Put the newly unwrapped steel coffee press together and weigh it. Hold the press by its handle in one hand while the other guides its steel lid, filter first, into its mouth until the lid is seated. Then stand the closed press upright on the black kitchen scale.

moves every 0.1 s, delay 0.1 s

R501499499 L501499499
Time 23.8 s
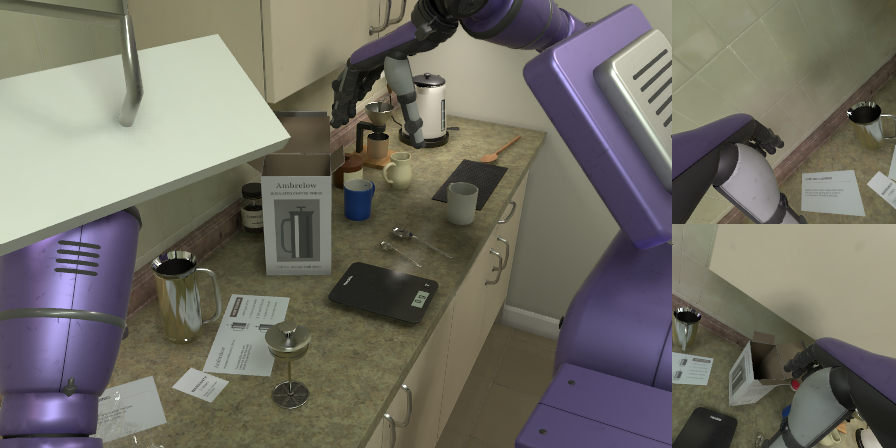C530 R526629563500600500420500559168t526482716i537682718m507683719r478684713l451681680e653599600 L405651439500600499581500441168t526519716i537318718m507317719r478316713l451319680e448648322

R501499499
Li502500500m501500500r500518502l500504502
Li503500500m502500500r501572489l503539511
L502499499i504500500m503500500r503603448l510593492
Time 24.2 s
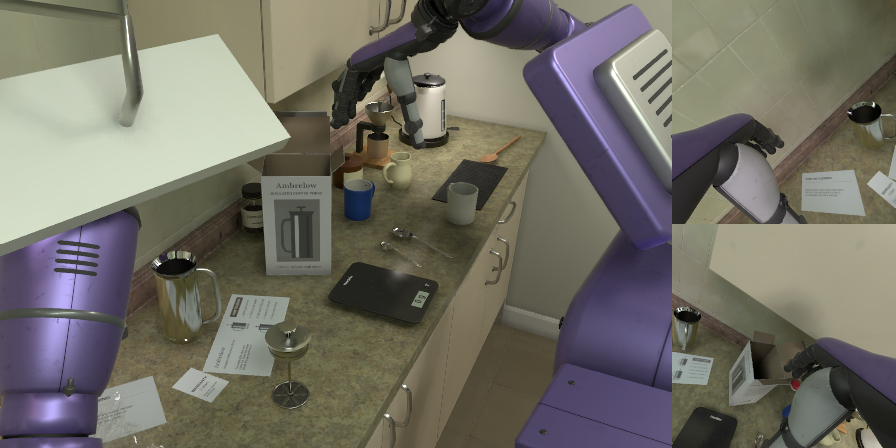C530 R526629563500600500420500559168t526482716i537682718m507683719r478684713l451681680e653600600 L404651439500600499581500441168t526519716i538318718m507317719r478328714l451323682e448648322

Lm503500500r504587407l513606444
Lr503540419l509567421
Lr502507457l502519438
Ll500499476
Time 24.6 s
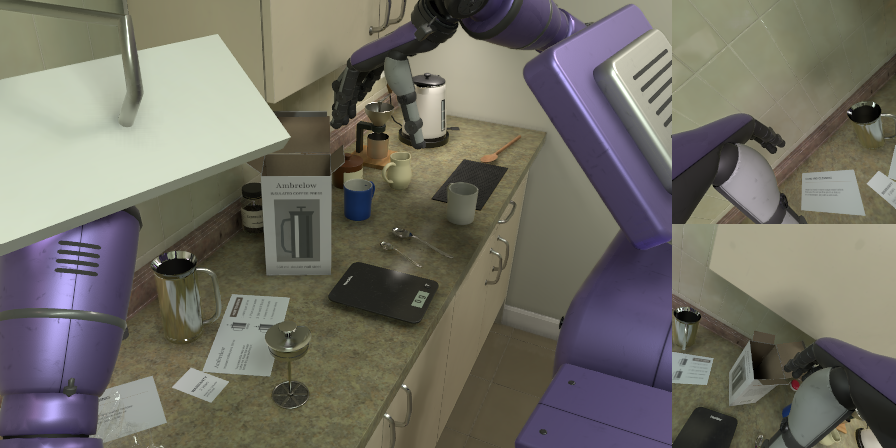C530 R526629563500600500420500559168t526482716i537682718m507683719r478684713l451681680e653600600 L405651439500600499581500441168t526519716i541318718m511317719r482430622l463435622e448648322

Rt500501500i500499500m500499500r500499500l500499500 Lt500499500i500502501m500501500r501500497l501498491
Rt500509501i500491501m500491500r500491500l500494504 L501500500499501501500t500491502i500512501m500509500r500500498l501498494
R502499499499500501500t500512501i500486501m500488500r500488500l500492504 L502502502498502502500t500486502i500515501m500512500
R503500499498500502500t500515501i500486500m500488500r500488500 L502506505496504504500t500486501m500512500l500500498
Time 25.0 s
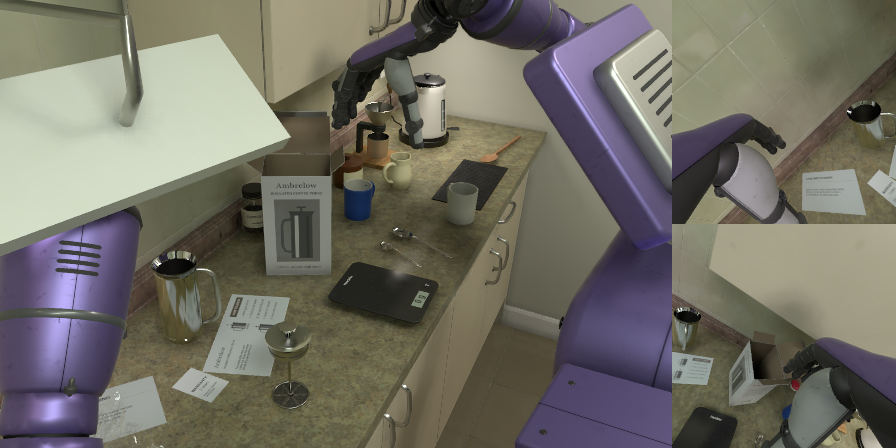C530 R526629563500600500420500559163t526487717i537676719m507678719r478678713l451677682e653600600 L404651439499600498580500440164t526515717i541327720m511322719r483430616l463432605e448648322

R504500499497499502500t500513500i500489500m500488500r500488500 L503511507493506506500i501510499m500512500
R505501498496499503500t500513500i500488500m500488500r500488500l500499501 L503515509491508508500i501511500m500512500
R506502498495500503500t500513500i500487500m500488500r500488500l500498501 L503519511490510510500i500512500m500512500
R507503498494499504500t500513500i500488500m500488500r500488500l500496502 L505520512490511511500t500497498i500513500m500512500
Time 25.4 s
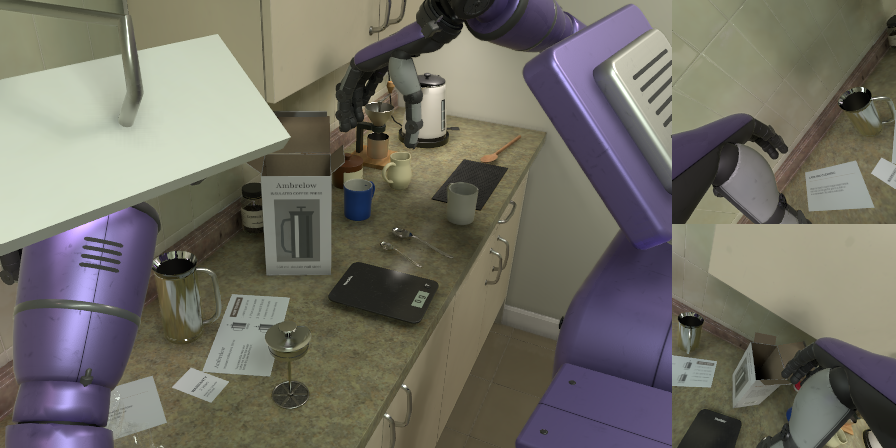C530 R527629562496600496419500559129t526505717i537659719m507662719r478662713l451673684e656602601 L404657442489599488574500432136t527502719i542341719m511338719r483430615l462432604e447648325

R507502498494499505500t500512500i500488500m500488500r500488500l501493503 L506520512491511512500t500490500i500512500m500512500
R508502499493499505500t500510500i500488500m500488500r500488500l500496502 L507520511492511512500t500488500i500512500m500512500
R509503498492499505500t500510500i500488500m500488500r500488500l500495502 L509520510492512511500t500489500i500512500m500512500
R508504498491499506500t500509500i500488500m500488500r500488500l500493503 L512521509493514510500t500489500i500512500m500512500
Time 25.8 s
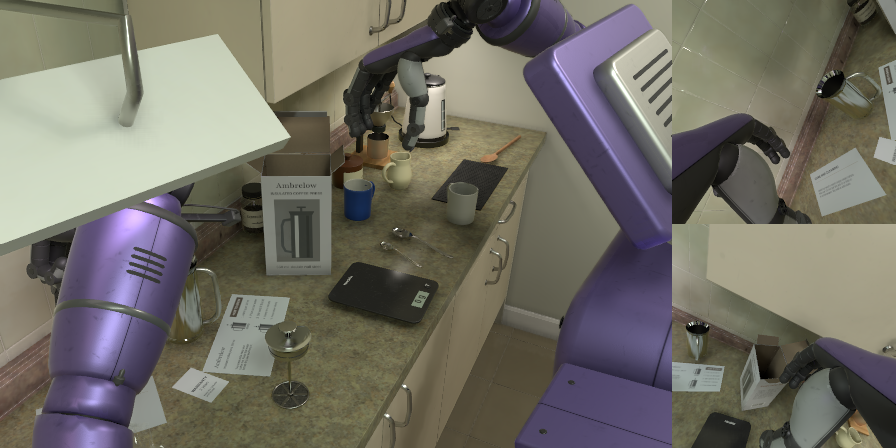C530 R529631561490599486418499557099t526519718i537643719m507647719r478647713l451666687e663608604 L405666447469592477561501421111t526492718i542357719m511353719r483430615l462432604e447650328

R508504498491499506500t500509500i500495500m500488500r500488500l500492503 L515520509495515510500t500489500i500511500m500512500
R509504498491499505500t500508500i500495500m500495500r500495500l500489503 L518518509497515509500t500489500i500505500m500510500
R509503497491499505500t500501500i500497500m500495500r500495500l500484501 L522516508498516507500t500489500i500503500m500505500e503512491
R509505498491499505500t500501500m500497500l500487500 L526514508499517505500t500489500m500503500e503510488
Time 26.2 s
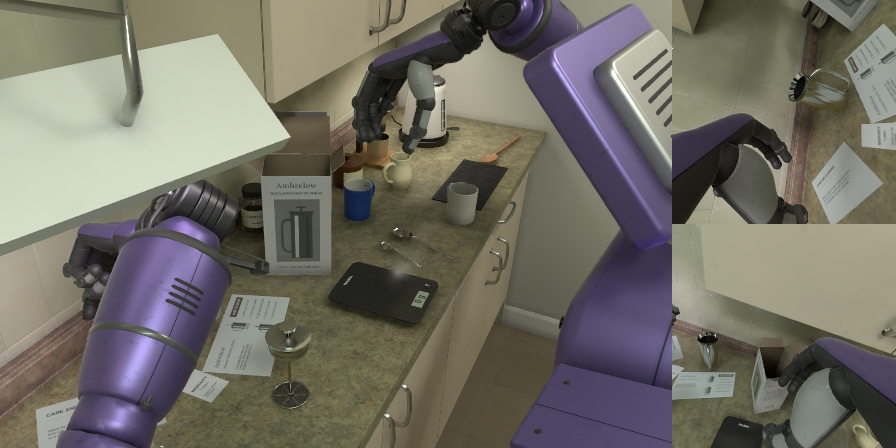C530 R531633560482595474417500556078t526530718i537634719m507635719r478635713l452654691e673616607 L410674451450584478542502409085t526479718i542368719m511368719r483430615l462432604e448655325

R509505498491499506500t500502500i500498500l500490499 L530511507500518503500t500501500m501500500
R509505498492499506500l500495500 L535509506501518499500t500494499i500504499m500505499r500499498l501500498
R508504498492499505500t499500500i500499500l500493500 L537504504502518496500t500496500i500501500m500501500r500499500l501500500
R508504498491499505500t500504500i500497500m500498500e516514500 L540500504502518493500
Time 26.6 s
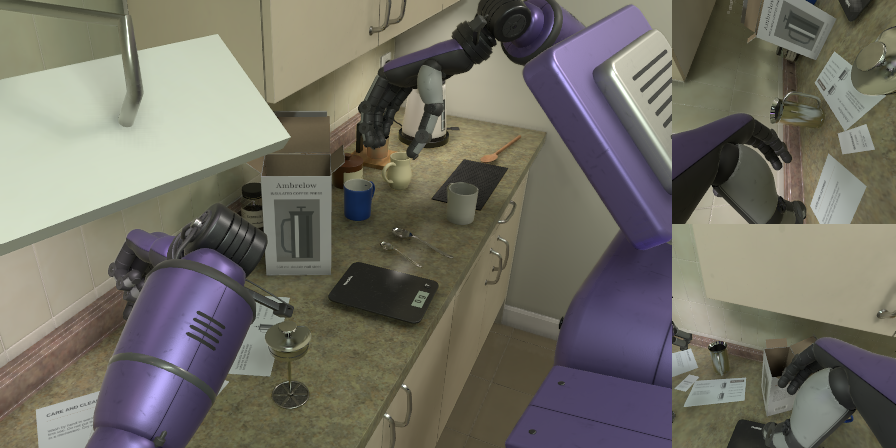C530 R534635558475589462416499554074t527531718i537631719m507632719r478632713l452641691e684624608 L423678456441580492516503401075t526472717i542371719m511371719r483430614l463432603e450658317

R508505498491499505500t500501500i500499500m500499500 L540498503501517491500t500497500i500500501m500499500r500500501
R508506498491499505500t500506500i500498500m500499500 L541495503501517489500i500499500m500499500
R508505498491499505500t500499500i500502500m500501500 L541492503500516487500e501499499
R509505498491499505500t500499500 L541490502499514486500
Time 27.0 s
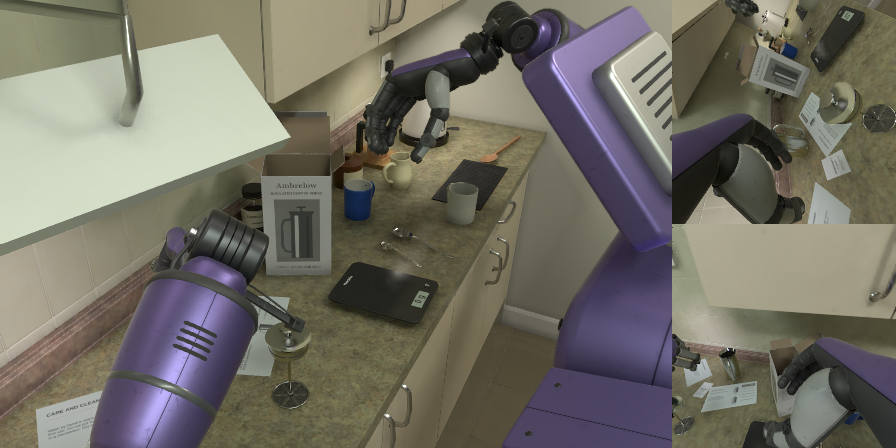C530 R536637557469581451415500552069t526534718i537629719m507630719r478632713l452636691e695630607 L441679458450586508490503401071t527467717i542370720m511370719r483429615l463432604e451659310

R508504498491499505500 L540488502499513485500
R508507499491500505500 L540489503498513484500
R506505499492500505500 L539488503496512484500
R507504498493499504500 L539487503495512484500
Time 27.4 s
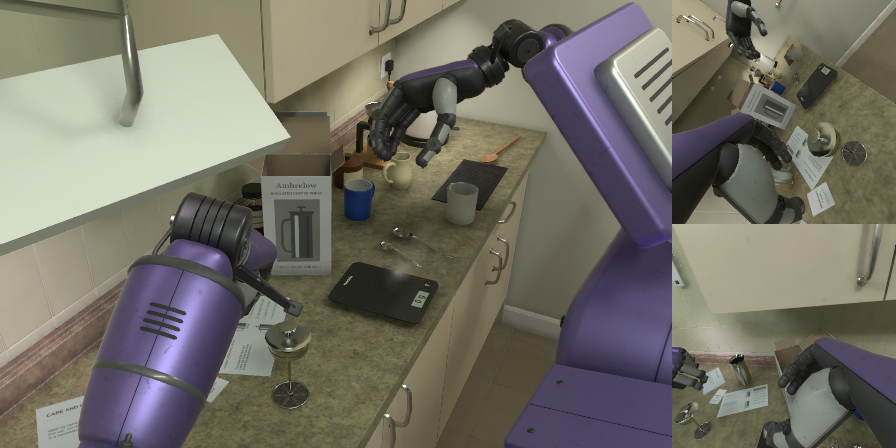C530 R539639555464572440414499551072t526533718i537631719m507631719r478632713l452636691e707635605 L459675460470594514469504405071t527467717i542370719m511370719r483429615l463432604e451657311

R507503498494499503500 L540486503495512485500
R505503499495500502500 L537487503495511486500
R504502498496500501500 L533489503494510488500
R503501499497500501500 L526492502495507490500
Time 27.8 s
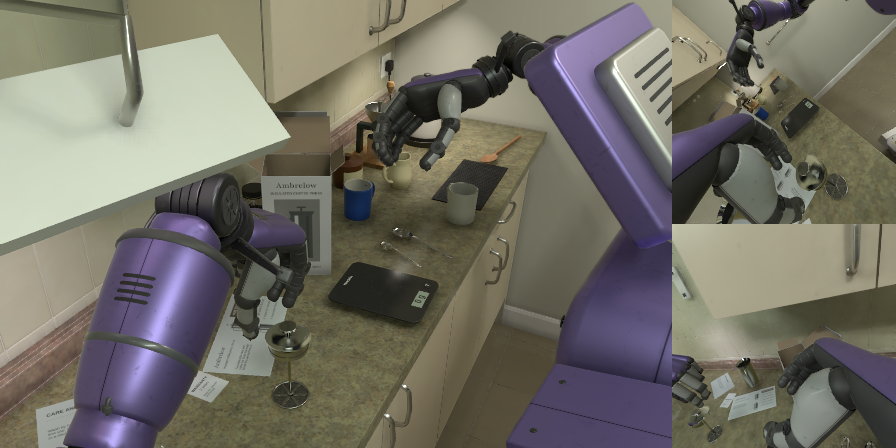C530 R541640555462565435413499550072t526532718i537631719m507631719r478632713l452636691e714638603 L475671461489599511455505411071t527467717i542370719m511370719r483429615l463432604e449657322

R503501499497500501500 L518494501497504493500
L510495500498502496500
hold
hold
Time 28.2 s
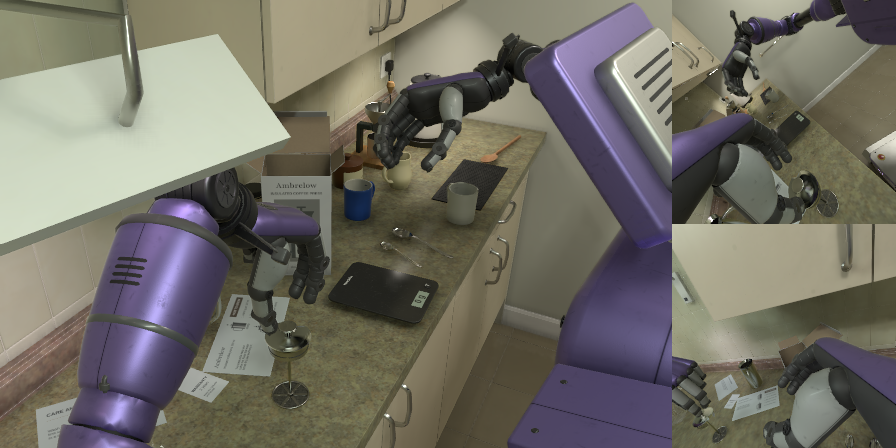C530 R541641554461562432413500550072t526532718i537631719m507631719r478632713l452636691e716639603 L483669462499600506448505415071t527467717i542370719m511370719r483429615l463432604e448657329

hold
hold
hold
hold
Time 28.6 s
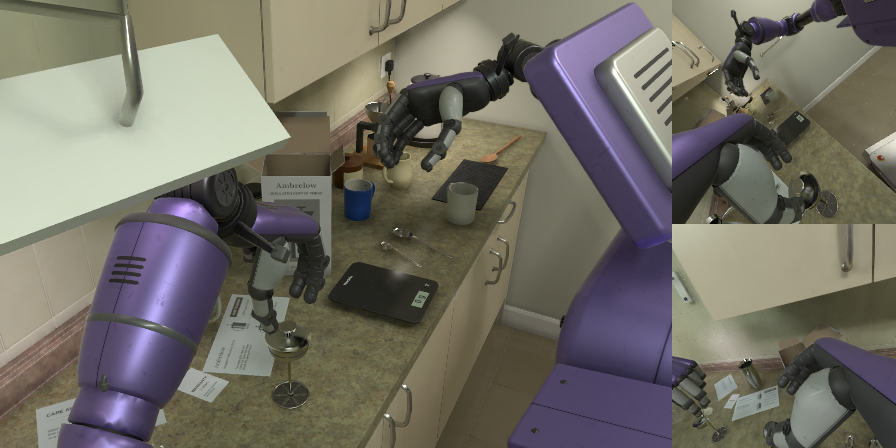C530 R541641554461562432413500550072t526532718i537631719m507631719r478632713l452636691e716639603 L483669462500600506448505415071t527467717i542370719m511370719r483429615l463432604e448657329

R502498498 L502498499
L502498498
hold
hold
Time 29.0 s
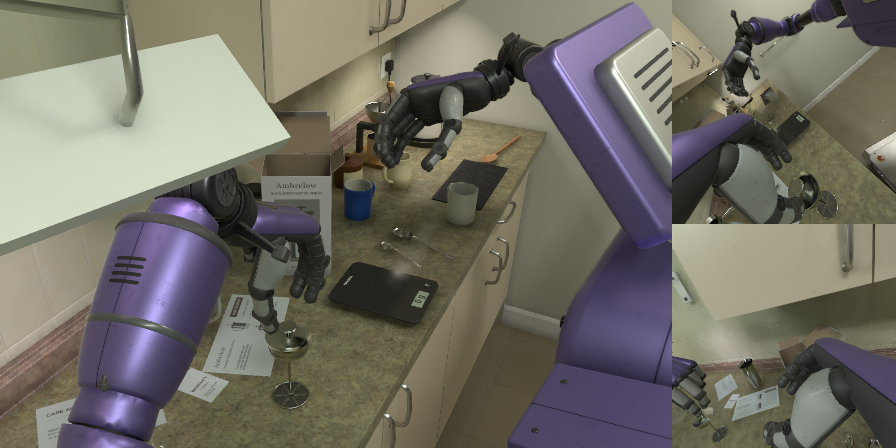C530 R542640554461562432413500550072t526532718i537631719m507631719r478632713l452636691e716638603 L483669461500600506448505415071t527467717i542370719m511370719r483429615l463432604e448657329

hold
L501505500t500495500i500505500m500504500
R502498499 L500511500t499500500i499500500m500499500
L500517499t500493499i500503499m500503499r500500498l500500498
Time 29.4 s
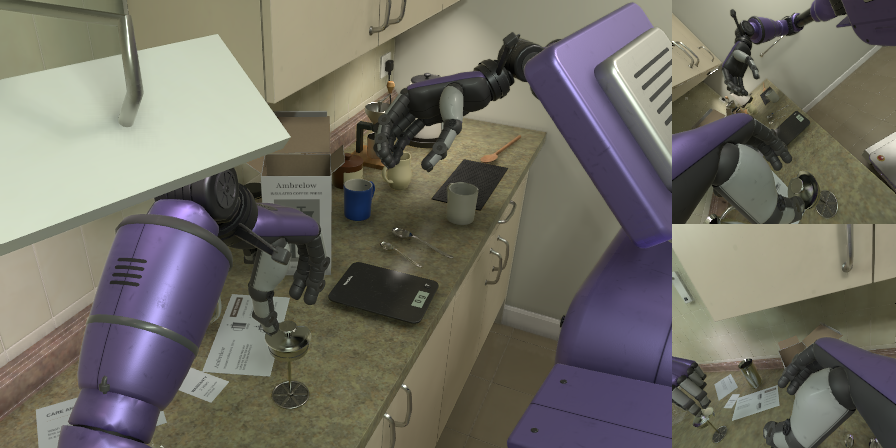C530 R542640554461562432413500550072t526532718i537631719m507631719r478632713l452636691e716638603 L483670462500600506448505415067t527465717i542372719m511372719r483429615l463432604e448657329

L501519499t500498500i500503500m500503500r499500500l500500501e502513498
R501499499 L501517499t500497500r500500501l500500501e501510499
L501512499t500498501i500503501m500503501
Lt500497500i500504500m500504500
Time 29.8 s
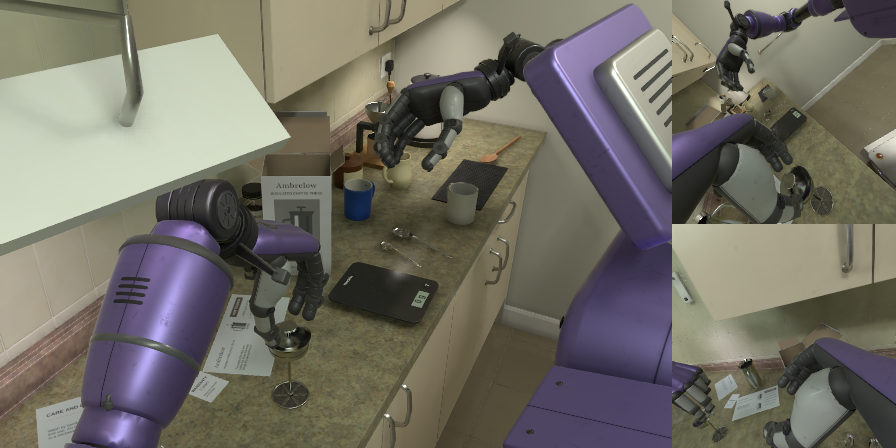C530 R542640554461562432413500550072t526532718i537631719m507631719r478632713l452636691e716639603 L483678462500600506448505415061t527462717i541375719m511375719r483430616l463432605e448661326

L501500499t500497500i500505500m500504500
Lt499500500i500501500m501500500
Lt500490498i499505499m500504499r500500497l501500497
Lt500497500i500501500m500502500r499500500l501500500
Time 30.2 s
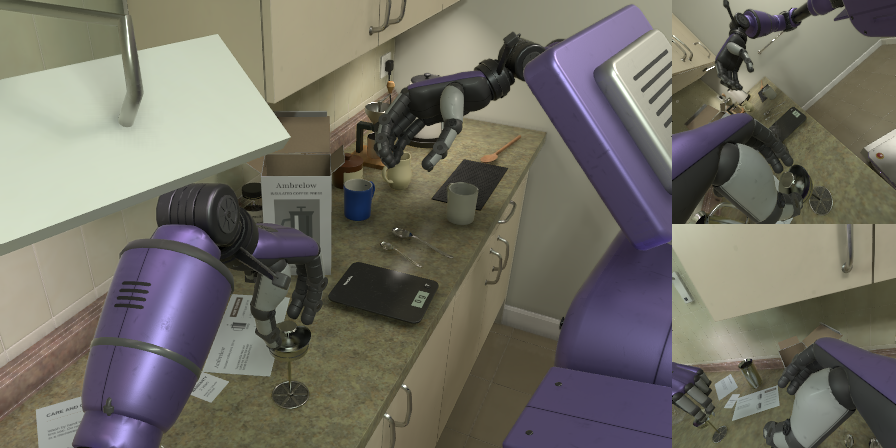C530 R542640554461562432413500550072t526532718i537631719m507631719r478632713l452636691e716639603 L483679462500600506448505415055t526459717i541379719m511377719r483430616l463432605e449661326

Lt500495499i500503499m500503499r500500499l500500499
Lt500503502i501500501m500500501r500500501l500500501
Lt500494501i500508501m500508501
Lt500491501i500510501m500510501
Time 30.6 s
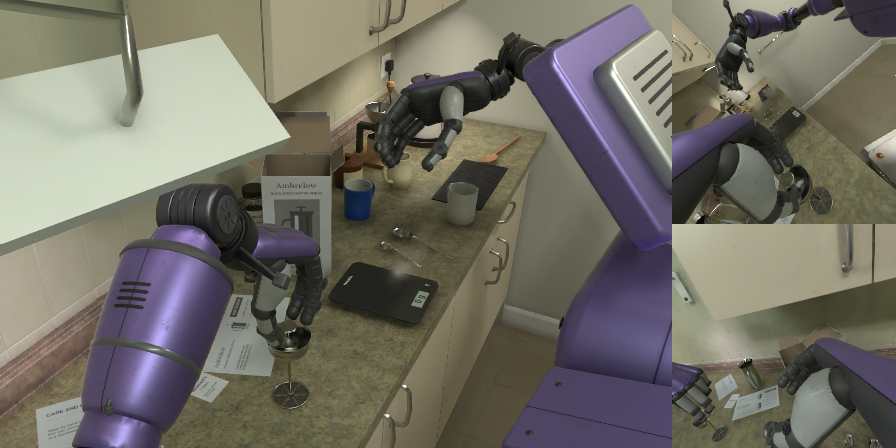C530 R542640554461562432413500550072t526532718i537631719m507631719r478632713l452636691e716639603 L483679462500600506448505415048t526455718i542381719m511380719r483430615l463432604e449661326

Lt500487500i500513500m500512500
Lt500488500i500507500m500512500
Lt500496500i500507500m500506500
Lt500497499i500504499m500502499
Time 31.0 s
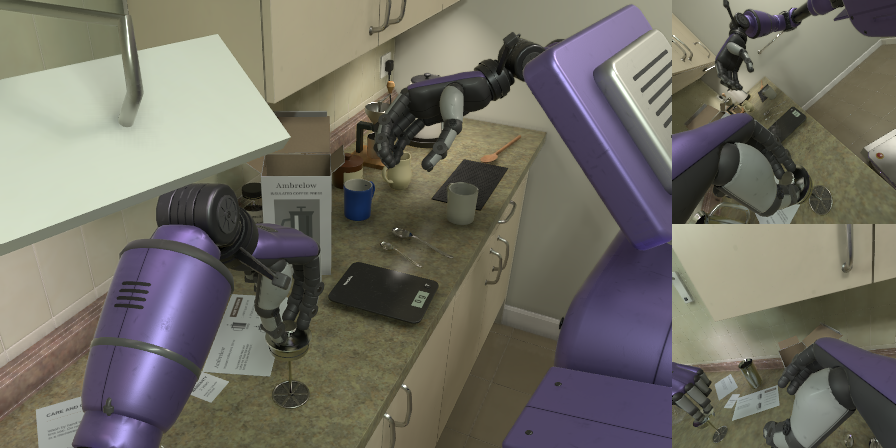C530 R542640554461562432413500550072t526532718i537631719m507631719r478632713l452636691e716639603 L483679462500600506448505415024t526444719i542394720m511393720r483430615l463432604e449661326

Lt501486495i499508497m500506496r500499496l501499497
Lt502476492i498511496m499510495r500500495l501499495
Lm499509496r500500495
Lt502482495i498509497m499508497r500500495l501499496
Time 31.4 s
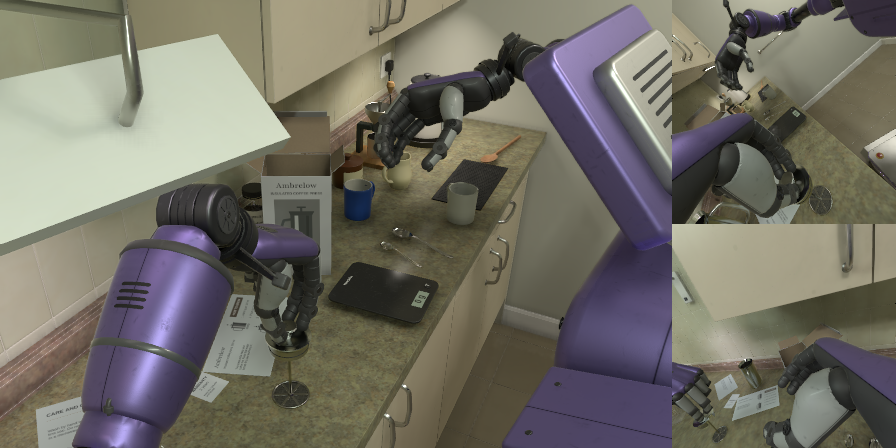C530 R542640554461562432413500550072t526532718i537631719m507631719r478632713l452636691e716639603 L483679462500600506448505415021t526442717i542396720m511394719r483429611l463431600e449661326

Lt502482495r500499495l501499496
Lr499499495l501499496
L501498500r499499495l500499496
R501500499e490500503 L501495500r499499495l500499496e501509511
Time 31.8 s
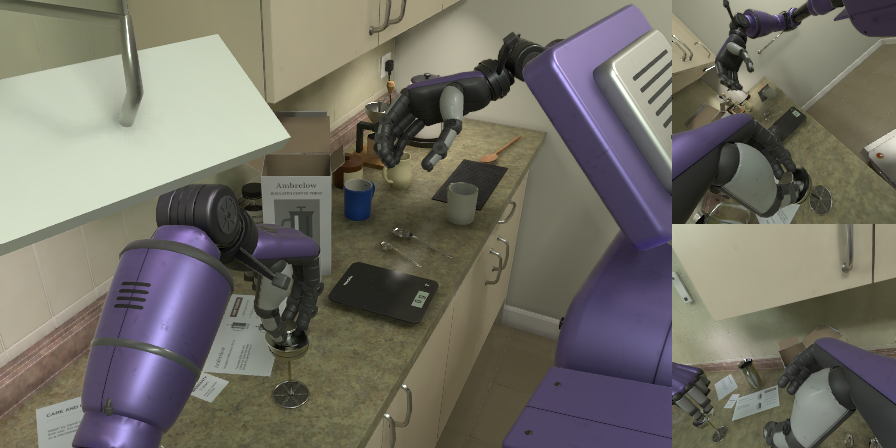C530 R542640554461562432413500550072t526532718i537631719m507631719r478632713l452636691e716639603 L483679462500600506448505415021t526442717i542395720m510394719r483429605l463429595e449661326

Re491497503 L501490499e503510514
Re492493502 L502485499t502480494i498511497m500509496r500499496l500499496e503506515
Re493490502 L502482499t502477493i498512496m500510495r500498497l500499497e503500515
Re493489502 L502482500t503474492i497513496m500512495e503496515
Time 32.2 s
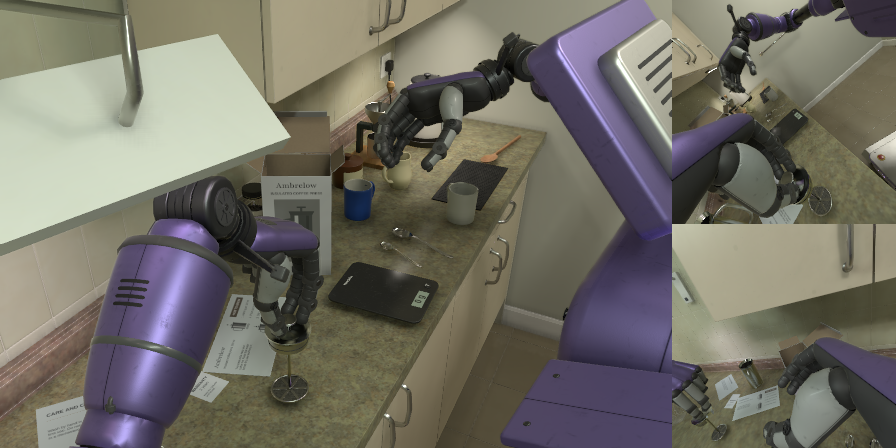C530 R542640554461562432413500550072t526532718i537631719m507631719r478632713l452636691e717637602 L483675461500600507448506415021t526442717i542395720m510394719r483428600l462428591e450663328

Re494488501 L501480500i497513495m500511495r499497498l500499499e503493514
Re493488502 L501481499e503493513
R502499499e492489502 L501482499e503494512
Re491491502 L501484500e503495512
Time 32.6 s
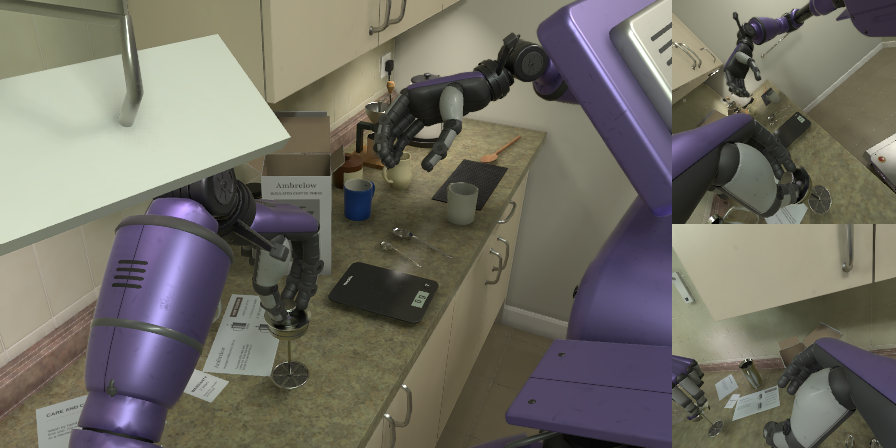C530 R542640554461562432413500550072t526532718i537631719m507631719r478632713l452636691e719630601 L483667462500600507448506415021t526442717i541396719m511395719r482425598l461427589e451659331

Re490493503 L501488500e503498512
R501498499 L501492499e502502511
L502496499e502507512
Le501506510
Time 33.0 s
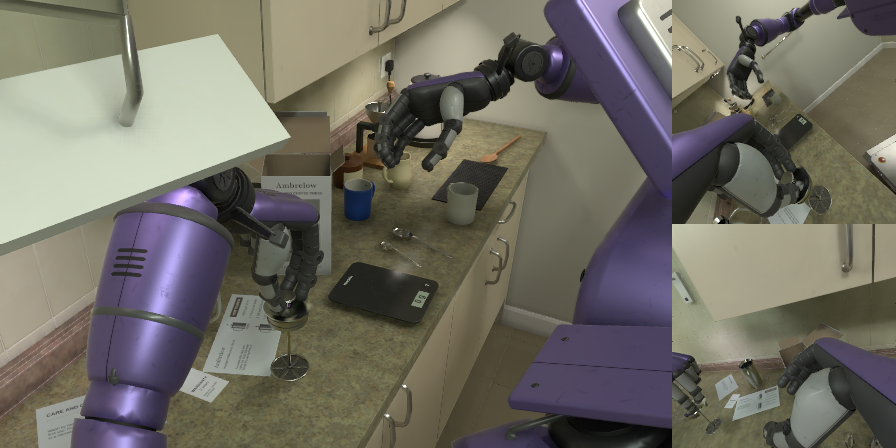C530 R542640554461562432413500550072t526532718i537631719m507631719r478632713l452636691e720626601 L483663461500600506448505415021t526442717i541396719m511395719r482425598l461427589e452657333

L501498500
hold
hold
R500503498499500501500t500504500i500496500m500496500r500496500l500495500 L499497499
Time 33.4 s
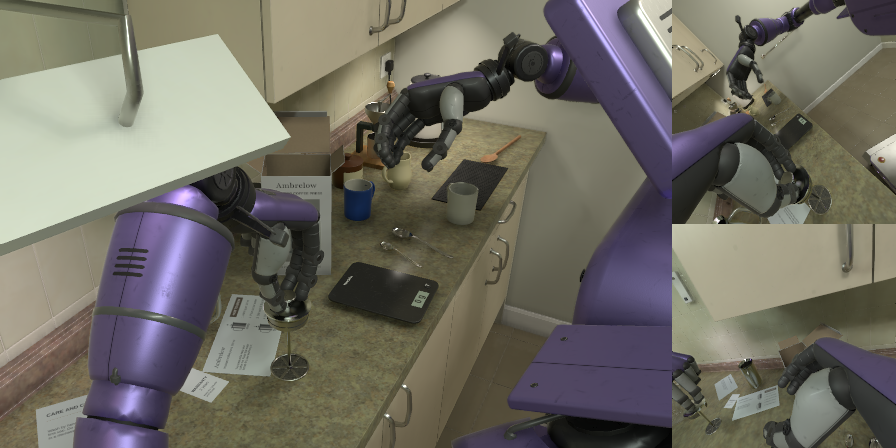C530 R542640554461562432413500550072t526532718i537631719m507631719r478632713l452636691e720626601 L483663462500600506448505415021t526442717i541396719m511395719r482425598l461427589e452658334

R498510496497501503500t500512500i500488500m500488500r500488500l500487500 L497496498
R495521492493503504500t500512500i500488500m500488500r500488500l500487500 L492494498
R492529489490505506500t500511500i500488500m500488500r500488500l500487500 L487493498500499500500
R489536486489507507500t500510500i500489500m500489500r500489500l500495500 L482491497
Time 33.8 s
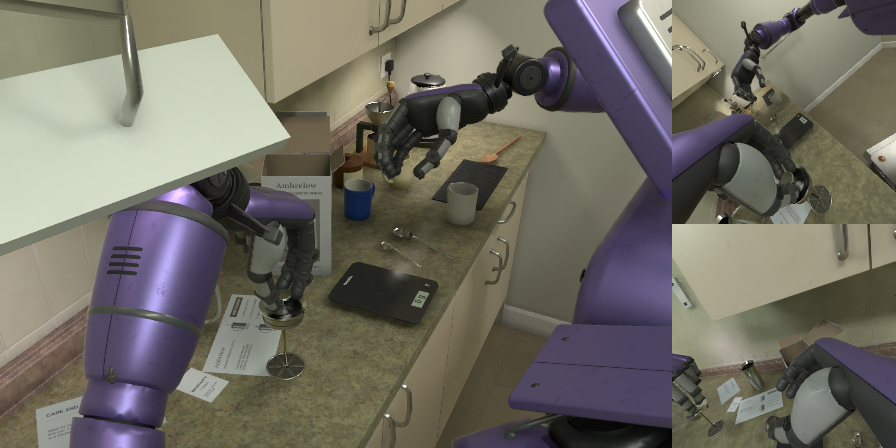C530 R539646552457556429414500552050t526544718i537620719m507620719r478621713l452623691e722628600 L480662461500600506448505415021t526442717i541396719m511395719r482425598l461427589e452658334

R488539485489508508500t500509500i500495500m500495500r500495500l500495500 L481490497500499500500
R490532485491508506500t500503500i500495500m500496500r500496500l500496500 L483491498t503473491i498514496r500499499
R492523488493506504500t500499500i500499500m500499500l500496500 L488493498500498501500
R493516490496505503500t500502499i500496499m500497499r500498500 L490493498
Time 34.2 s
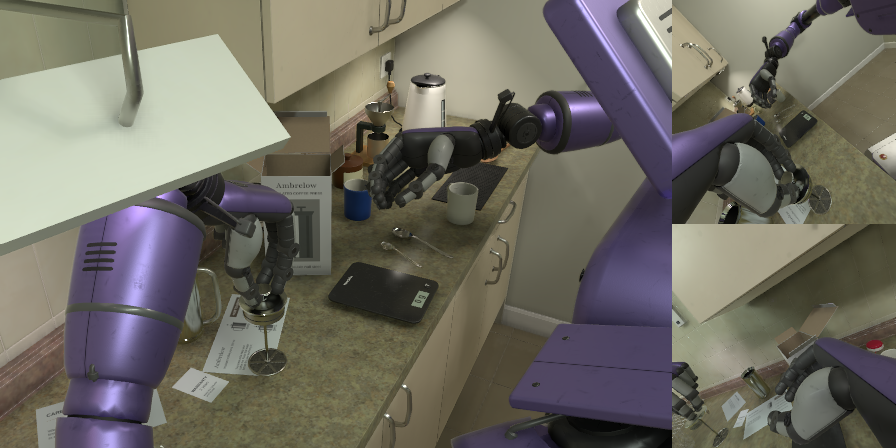C530 R533659546445540427420499560034t526552718i537612720m507612719r478613713l452617691e723634599 L472659461501600506449506414021t526442717i542396719m511394719r482425598l461427589e452656333

R493516490496505502500t500502500i500499500m500499500e481518505 L490493498
R492516490496505503500t500503500i500498500e480523504 L490493498t502475491i497513495
R491516489496505503500t500505499i500498500m500499500e479529503 L489494498
R490516488497506502500t499500500i500501500m499500500e478534502 L489493498501499500500
